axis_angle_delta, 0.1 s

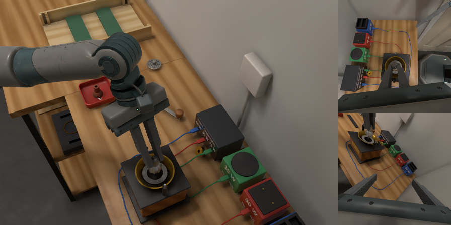R 579 -231 164, 71 31 -63, 65 -64 42, 128. L 612 27 173, 11 -37 -92, -96 -28 0, 17. Camera 503 -313 831, 23 55 -80, 93 -36 2

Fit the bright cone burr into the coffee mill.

right position: 0.0 0.0 0.0; rotation: -0.17 -0.98 -0.03 0.1
left position: 0.0 0.0 -2.6; rotation: 0.02 -0.93 0.36 0.2; gripper: 0.0
